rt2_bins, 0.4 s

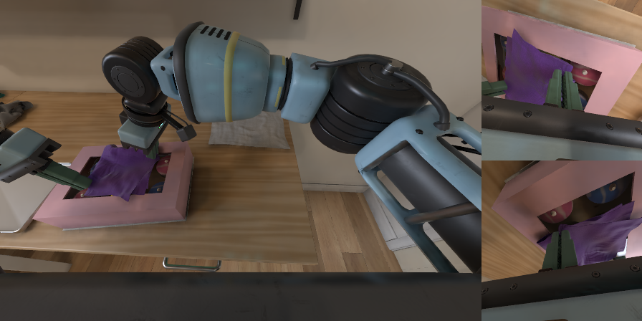R 463 219 99, 5 35 -94, -99 14 0, 2. L 376 339 101, 1 -40 -92, -7 91 -40, 4. Base. Head 0 52. Camera 204 0 400, 61 0 -79, 0 -100 0

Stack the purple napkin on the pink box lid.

0 134 129 129 128 128 128 243 128 128 128 127 128 129 239 128 128 128 128 128
